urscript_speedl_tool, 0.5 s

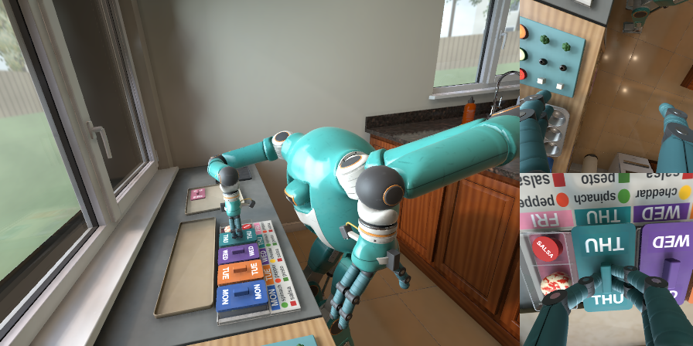R -139 540 835, 1 100 -2, 12 -2 -99, 9, tips 0 -13 145, 12 13 146, -12 13 146. L 180 412 370, 1 100 -2, 92 -1 40, 126, tips 0 83 141, 12 -82 142, -12 -82 142. Base. Camera 604, -3 34 94, 100 9 0

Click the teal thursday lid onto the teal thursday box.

speedl(in_tool([0.003, -0.001, 0.006, 0.00, 0.00, 0.00]), a=5) # right
rq_move(227) # right
set_thumb([0.000, -0.034, 0.013]) # right
set_index([0.000, 0.030, 0.010]) # right
set_middle([0.000, 0.030, 0.010]) # right
speedl(in_tool([0.000, 0.000, 0.000, 0.00, 0.00, 0.00]), a=5) # left
rq_move(0) # left
set_thumb([0.000, 0.000, 0.000]) # left
set_index([0.000, 0.000, 0.000]) # left
set_middle([0.000, 0.000, 0.000]) # left
set_base([0.000, 0.000, 0.000])
